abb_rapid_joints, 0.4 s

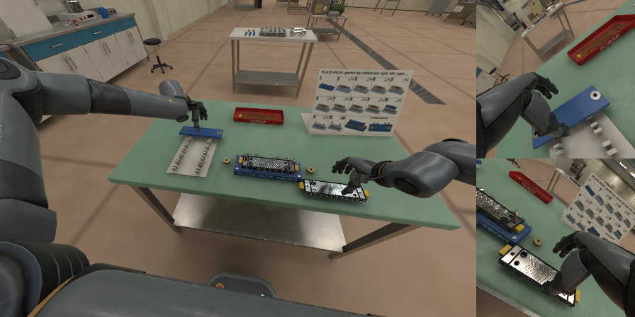R joints 67 109 -83 125 -108 34 -134, 473 -294 87, 2 7 -100, 100 2 3, 68, tips 17 5 123, 27 89 125, 6 89 124, -16 89 121. L joints 98 66 -119 91 75 -27 60, 710 273 92, 1 -7 -100, -100 2 -1, 71, tips 17 -3 123, 28 -90 125, 6 -91 125, -17 -90 121. Torso joints 640. Base. Camera 127 11 542, 65 9 -75, 14 -99 0
T_ROB_R: MoveAbsJ [66.8,109.2,-82.5,124.6,-108.4,33.8,-133.8], vmax, fine, tool0;
T_ROB_R: g_MoveTo 67.7;
T_ROB_R: Set_thumb [17.0,4.8,123.3];
T_ROB_R: Set_index [27.4,88.8,124.8];
T_ROB_R: Set_middle [5.6,89.2,124.2];
T_ROB_R: Set_ring [-16.4,89.0,121.0];
T_ROB_L: MoveAbsJ [97.9,66.2,-118.8,90.8,75.1,-27.0,60.4], vmax, fine, tool0;
T_ROB_L: g_MoveTo 71.3;
T_ROB_L: Set_thumb [16.8,-2.7,123.5];
T_ROB_L: Set_index [27.5,-90.4,125.0];
T_ROB_L: Set_middle [5.6,-90.7,124.7];
T_ROB_L: Set_ring [-16.5,-90.5,120.7];
Set_torso [640.3];
Set_base [0.0,0.0,0.0];

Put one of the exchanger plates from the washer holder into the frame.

T_ROB_R: MoveAbsJ [63.1,104.5,-83.7,122.9,-118.1,31.7,-125.8], vmax, fine, tool0;
T_ROB_R: g_MoveTo 62.8;
T_ROB_R: Set_thumb [17.0,8.8,123.3];
T_ROB_R: Set_index [27.4,86.8,124.8];
T_ROB_R: Set_middle [5.6,86.7,124.2];
T_ROB_R: Set_ring [-16.4,87.0,121.0];
T_ROB_L: MoveAbsJ [97.9,66.3,-118.8,91.0,74.8,-27.1,60.7], vmax, fine, tool0;
T_ROB_L: g_MoveTo 71.7;
T_ROB_L: Set_thumb [16.9,-2.5,123.5];
T_ROB_L: Set_index [27.5,-90.6,125.0];
T_ROB_L: Set_middle [5.6,-90.0,124.7];
T_ROB_L: Set_ring [-16.4,-90.7,120.7];
Set_base [0.1,0.0,0.0];
